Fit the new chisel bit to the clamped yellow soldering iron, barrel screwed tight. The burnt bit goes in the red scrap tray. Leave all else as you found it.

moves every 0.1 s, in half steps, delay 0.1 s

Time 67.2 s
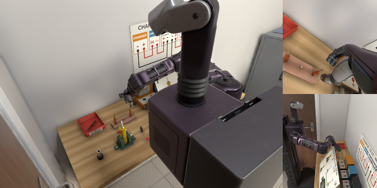C536 R477647439500600500456500590033t512517605i520562605m506562605r492533556l482533550e551587438

hold
hold
hold
R497498499
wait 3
R500516496t500505500i500495500m500495500e496496500
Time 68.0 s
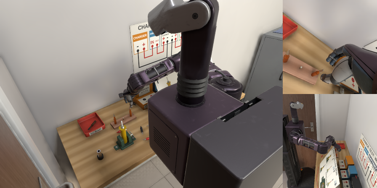C536 R477647439500600500456500590033t512517605i520562605m506562605r492533556l482533550e551587438

R500534496e487498498
R500548496t500505500i500495500m500495500e485502498
R500552496t500505500i500495500m500495500e482504497
R501550497t500504500i500495500m500495500e486516497
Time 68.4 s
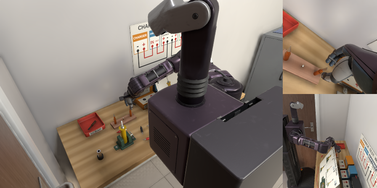C536 R477653439500600500456500590024t513521605i520558605m506557605r492533556l482533550e549587437

R501536497t500504500i500495500m500495500e491520496
R501520497t500505500i500495500m500495500e499514498
Rt500505500i500495500m500495500e497504499
Rt500505500i500494500m500495500
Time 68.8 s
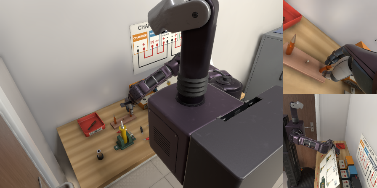C536 R477661439500600500456501590011t513527605i520551606m506550605r492533556l482533550e547590437

Rt500505500i500494500m500495500
Rt500500499i500494500m499500500
R499498498t500505498i500498499m499498499l500500499
R499492498t501510497i499497498m499497498r500500498l500500498
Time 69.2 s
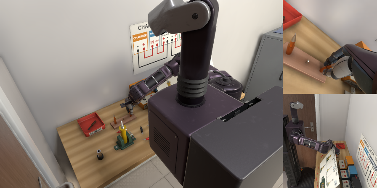C536 R477661439500600500456500590006t512528605i520546606m505547606r492533556l482533550e547589437

R499484498t501508498i499499498m500498499
R501470497i499497499m500497499r500500497l501500498
R501458497t501505499l501500498e499458503
R498438497500492500500r500500498
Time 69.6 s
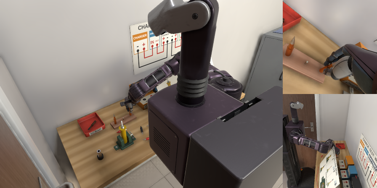C536 R477657439500600500457500590004t512531604i520548606m505547605r492533553l482533548e548585437

R498420492500480500500i499496498r500501498l500500498e520430502
R497410476500464500500t501506498i499496498e531428500
R494408456500452500500l500501499e527428495
R493414439500446500500t502507498r499501499l500501499e529448494
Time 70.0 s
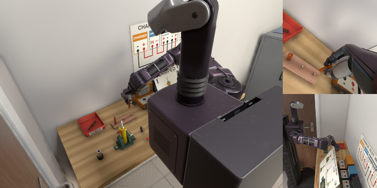C536 R477643437500600500445500584004t512530605i520547605m505547605r492534551l482533546e551574437

R490416431500446500500t502508498i499496499r499501498e525460494
R490430419500446500500m500496498l500500499e515462493
R489446410500446500500i499495498r500501498l500500499
R488470400499444498500t501507498
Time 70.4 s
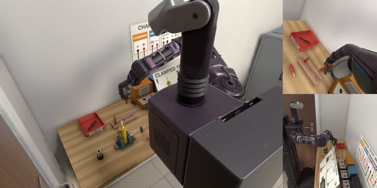C536 R475627424500600500418500557004t513531605i520547606m505547605r491535549l482534545e555565436

R487490395499444498500
R489504401500450500500
R491510416500458500500
R491510435498474501500
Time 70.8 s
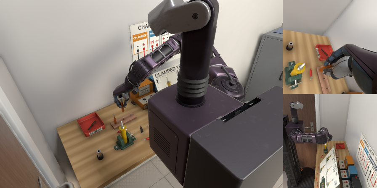C536 R473623404500600501403500523003t513530605i520547605m505546605r492536548l482534544e551562435

R494508452497488499500e468500494
R496502474
R498500489
hold
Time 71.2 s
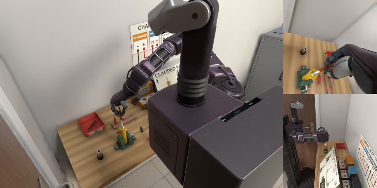C536 R472625394500600500401500511003t513530605i520547605m505546605r492536548l482534544e545562434

hold
hold
hold
R499504498
R500510500
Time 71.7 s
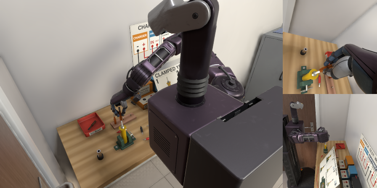C536 R472625394500600500401500511003t513530605i520547605m505546605r492536548l482534544e545562434

R500512500
R499508498
R499506498
R498508497
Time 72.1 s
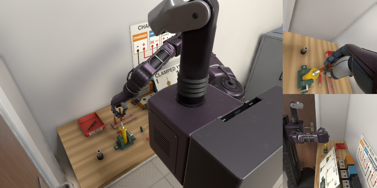C536 R472627394500600500401500511003t513530605i520547605m505546605r492536548l482534544e545564435

R499508498
R499510498
R501510497
R500510496
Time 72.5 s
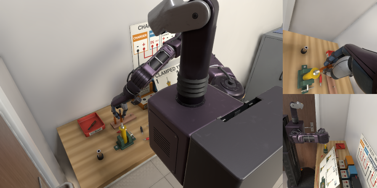C536 R472629395500600500401500511003t513530605i520547605m505546605r492536548l482534544e544566435

R500510496
R498510497t500508498m500497499
R499510498
R499512498
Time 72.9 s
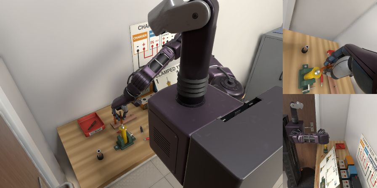C536 R472631394500600500401500511004t513530605i520547605m505546605r492536548l482534544e544567435

R501512497
R500510496
R498510497
R499510498
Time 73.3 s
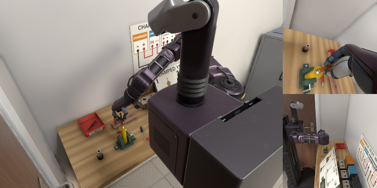C536 R472633394500600500401500511003t513531605i520547605m505547605r492536548l482534544e544569436

R499508498
hold
hold
hold
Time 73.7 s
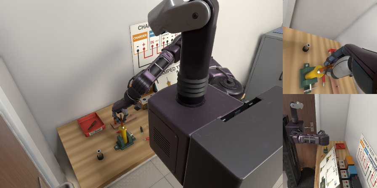C536 R472635394500600500401500511003t513531605i520547605m505547605r492536548l482534544e543571436

R501500497500498500500t501504499i499498500m500498499
R499500498500496500500t500501500i500499500m500499500
R499498498500498500500t500498500i500502500m500502500
R498492497500502500500t500496500i500504499m500504500
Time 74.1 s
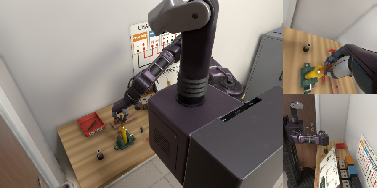C536 R472635394500600500400500510006t513529605i520548606m505547606r492536548l482534544e544571436

R500472496t500491499i500509499m500510499r500500501l500500501
R498450497502500499500t500484499i500518499m500518499r500498503l500500502
R498434497502484499500i500514501m500515500r500498503l500500503e516436488
R490430492500464500500t500492500m500509500r500500502
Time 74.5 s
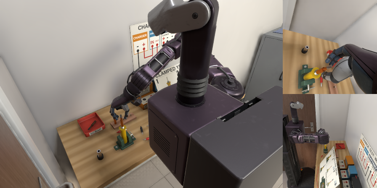C536 R472628394501600500400501510030t513518604i520561605m505561605r492534550l482534546e544567435

R478448483500444500500r500500502
R463472474500432500500l500500501
R455492469500426500500r500500502l500500501
R451502467498424501500r500500502l500500501
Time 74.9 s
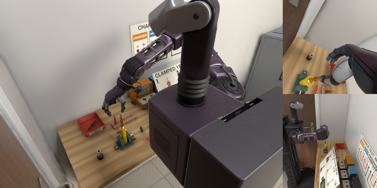C536 R466619390501600501407501464040t512513605i520566606m505566605r492534553l481534548e542558432

R453506466498422501500
R453510466500422500500r500500502
R456514466501422502500
R457520468501422502500l501499502
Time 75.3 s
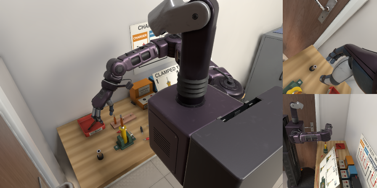C536 R456621384501600500439501421040t512513605i520566606m505566605r492534555l481534548e528571431

R462530469500422500500e416560463
R467538473500422500500l500499501e418554454
R473546479501424502500l500499500e425540450
R481552484501426502500e431526446
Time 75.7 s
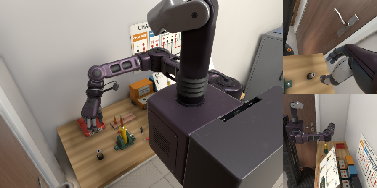C536 R450627379501600500483500402040t513513605i520566606m505566605r492534556l482533550e515580425

R485564488501442502500e441528450
R487578490501460502500e454540456
R489594490501480502500e473552467
R490596492
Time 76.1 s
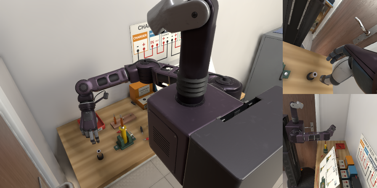C536 R447641377500600499519499402040t513513605i520566606m505566605r492534555l482532550e503587415

R495580496
R498556497
R501530497
hold
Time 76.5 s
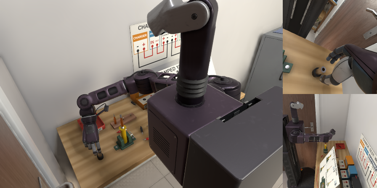C536 R446656376500600500520500402040t513513605i520566606m505566605r492534556l482532550e501597411

hold
R500498500
hold
R499506498t500512500i500487499m500488500
R500518496
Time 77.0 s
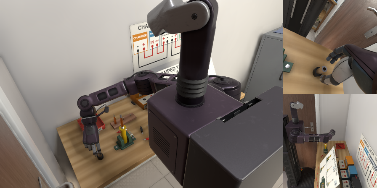C536 R445657376500600500520500402035t513515605i520563606m505564605r492534555l482532550e501598410

R500528496t500512500i499486500m500488500
R501530497t500510500i499495500m500495500
R502522499t500503500i500495500m500495500
Rt500500499i500498499m500497500
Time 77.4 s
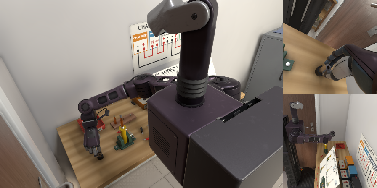C536 R445662376500600500520500402012t512527605i520551606m505552605r492534555l482532550e500602409

R501500497t501506498i499495499m500497499r500500499
R501492497t502512496i499494498m500496498r500500497l501501498
R500478500m500497498
R500464500i499494498m500496498
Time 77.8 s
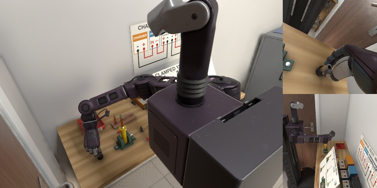C536 R445662376500600500520500402010t513527604i520550606m505551605r492534554l482533549e500602409

R502444499t501510497r500500498l500500498
R504426500500502500500t501510497m500495498r500500498
R509410504499506498500t501511497r500500498l500500498
R511398507499510498500e519436531
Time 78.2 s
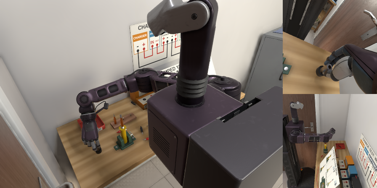C536 R446649376499600500519500402010t513528604i520549605m506552605r492534551l482533547e501596412

R512392509500512500500t501513496i499493498m499494497r500500498l500501498e518416529
R514392508500512500500t501514495m499493497r500500498
R521396511500512500500i498492497r500500498l500501498e533428527
R530402519499512498500t502514495r500501498e540426527
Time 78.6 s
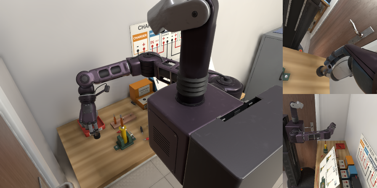C536 R449625378499600500510500401009t512529604i521549606m505551605r492534549l482534544e507578419

R548418532499514498500m500493497e556426534
R566446546499514498500e577448544
R576476552500512500500
R575494553500510500500
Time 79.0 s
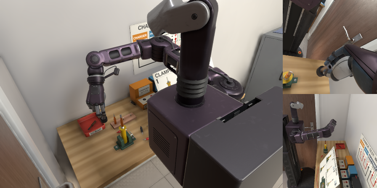C536 R459613385500600500502500400009t512529604i520549605m505551605r492535548l482535543e517568425

R562504544500506500500r499501499l500501499
R545506531499504498500
R527504517
R510502505
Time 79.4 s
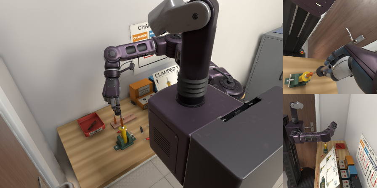C536 R472614394499600500497500400009t512528604i520549605m505551605r491536547l482536543e533569433

hold
hold
hold
hold
hold
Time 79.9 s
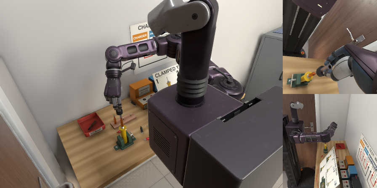C536 R472614394500600500497500400009t512528604i520549605m505551605r491536547l481536543e533569433

R501506497498500497500e496494498
R503514498494500494500e496494498
R502526499e497500499
R502536499e496508500
R501540497e497516502
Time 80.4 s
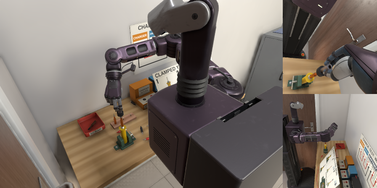C536 R472618394502600497497497400009t512529604i520549605m505551605r491536547l481536543e533569433

R501540497e497520502
R499532498500500500500
R499522498
R500510496
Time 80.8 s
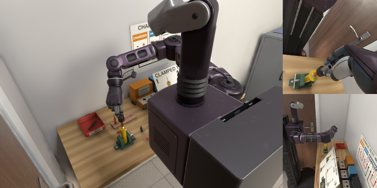C536 R472625394502600497497497400009t512529604i520549605m505551605r491536547l481536543e532572433

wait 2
R499498498
hold
R499500498
R499500498
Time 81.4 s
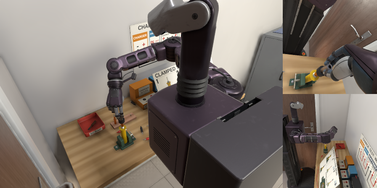C536 R472626394502600497497497400009t512529604i520549605m505551605r491536547l481536543e532573433

R499502498
R499504498
R499504498
R499504498
R499504498
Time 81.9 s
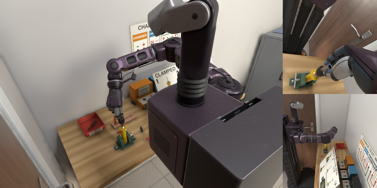C536 R472627395502600497497497400009t512529604i520549605m505551605r491536547l481536543e532573433

R501506497
R501506497
hold
R499498498
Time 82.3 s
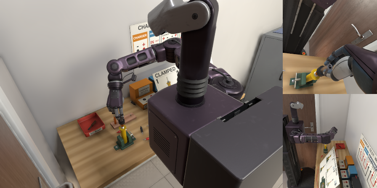C536 R472628395502600497497497400009t512528604i520549605m505551605r491536547l481536543e532574433

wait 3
R500500496
hold
hold
R499498498
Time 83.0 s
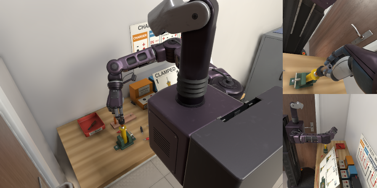C536 R472628395502600497497497400009t512528604i520549605m505551605r491536547l481536543e532574433

hold
hold
R501498497
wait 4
R500500496
R500502496
R500504496
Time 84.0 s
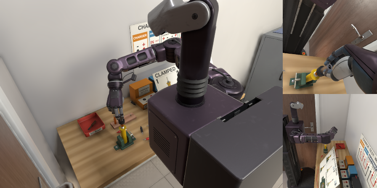C536 R472628394502600497497497400009t512528604i520549605m505551605r491536547l481536543e532574433

R500506496499500498500
R501508497
R499510498
R499510498
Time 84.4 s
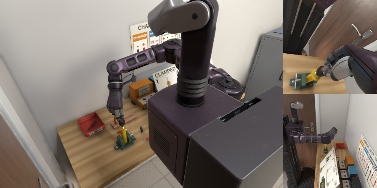C536 R472629394503600496497496400009t512528604i520549605m505551605r491536547l481536543e532575433

R498512497
R500512496
R501512497
R501510497
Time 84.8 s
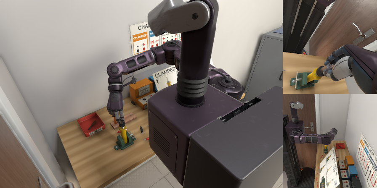C536 R472632394503600496497496400009t512528604i520549605m505551605r491536547l481536543e531576433

R499510498
R499510498
R499508498
R501504497
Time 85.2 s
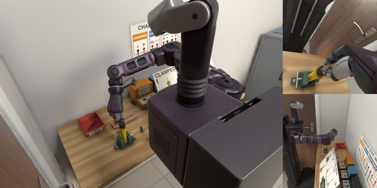C536 R472634394503600496497496400009t512528604i520549605m505551605r491536547l481536543e531578433

hold
R501498497
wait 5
R500500496
Re504522502
Re505534504
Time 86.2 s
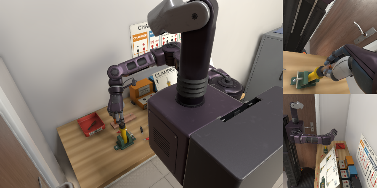C536 R472634394503600496497496400009t512528604i520549605m505551605r491536547l481536543e531578433

R501500497500508500500
R501500497500522500500
R501500497501542502500
R501500497501562502500
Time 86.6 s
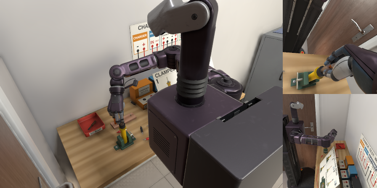C536 R472634394502600496482496402009t511528604i520548605m505551605r491536547l481536543e536582435

R501500497500580500500t504514495
R501500497500594500500
R500500496500592500500e544436503
R500500496500580500500
